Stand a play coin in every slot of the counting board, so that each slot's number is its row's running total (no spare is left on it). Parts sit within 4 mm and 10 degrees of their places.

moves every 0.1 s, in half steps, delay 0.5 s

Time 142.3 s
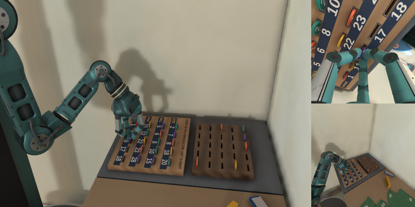C529 R474644460502600500402502518001t500488653i506504650m494504650e410618427

R500502500t500504498i497498498m504498498
Rt500499500i501500500m499500500
R500500500t500499500i501501500m499501500
R500498500t500498500i502501500m498501500
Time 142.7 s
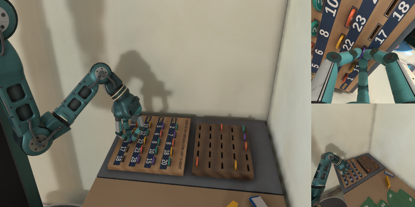C529 R474645460502600500402502518001t500488653i506504650m494504650e409618427

R500492500t500498500i502501500m498501500
R500480500t500495499i506503500m494503500
R502470501t500494499i508504501m493504501
R514462502t500496500i506504502m493504502
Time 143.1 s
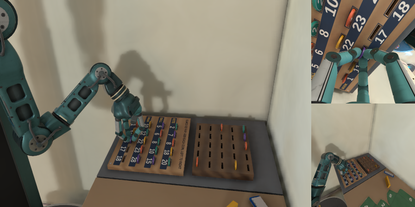C529 R474645460502600500402502518003t500487653i507504650m493504651e409618426

R531458503t500499500i504502502
R559470506i502501501
R583484510
R597494512
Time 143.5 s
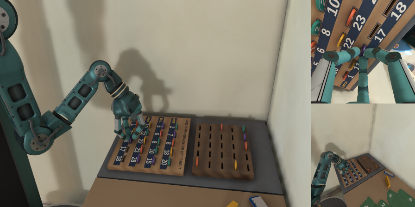C529 R474643460502600500402502518011t500483653i511506650m489506650e410618427

R604498511500500500500
R604500511
R604500513
R605500514500500500500
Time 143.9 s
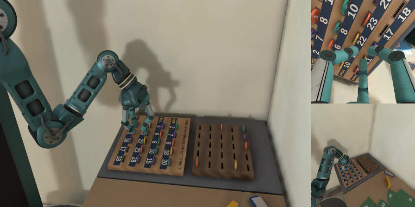C529 R483636461502600500402502518021t500480653i516509652m484509652e418617433

R605500514
R604500511
R604500513503500499500
R604500513
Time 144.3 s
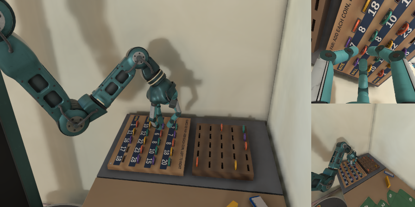C529 R505635464501600499402501518021t500480653i516509652m484509652e435612439

R597500512
R585502511
R568506510
R545508507
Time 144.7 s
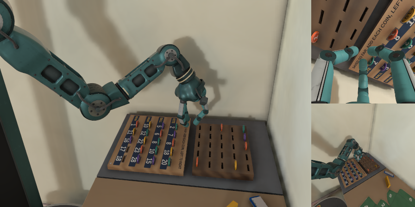C529 R528635466500600499402500518021t500480653i516509652m484509652e452602444

R525510502
R510508502500500500500
R504504502
hold
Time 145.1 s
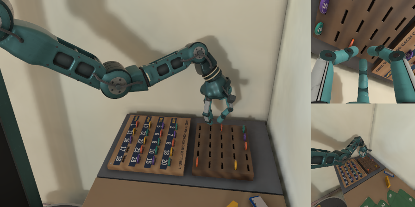C529 R547635469499600500402499518021t500480653i516509652m484509652e468586448

hold
R497514501
R497528501t500503500i499499500m502499500
R499530502t500505500i497498500m504498500
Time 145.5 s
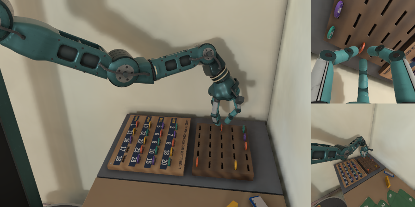C529 R552637469499600500402499518021t500480653i516509652m484509652e473578449

R500520500t500505500
R500510500t500505500i497498500m504498500
Rt500505500i496498500m504498500
Rt500505500m504498500
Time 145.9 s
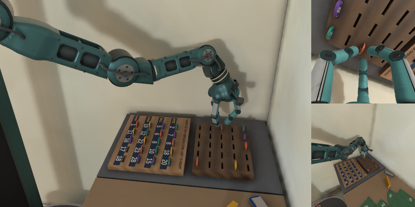C529 R552639469499600500402499518021t500480653i516509652m484509652e473578449

R500498500t500501500i496498501m505497500
R500492500t500502499i499500500m502499499
R500486500t500508496i493496496m508495495
R500480500t500514493i487492491m513492491
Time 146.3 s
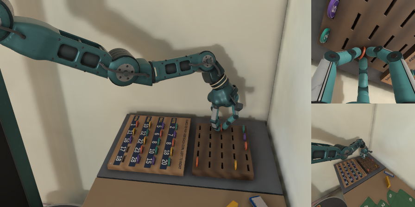C529 R552643470499600500402499518012t500487653i513508652m488507652e474577449

R496474498t500517490i483490488m517490488
R485468495t500517490i487492490m514492490
R469466491t500517491i488493492m513492491
R441476485500500500500i489493493m512492492
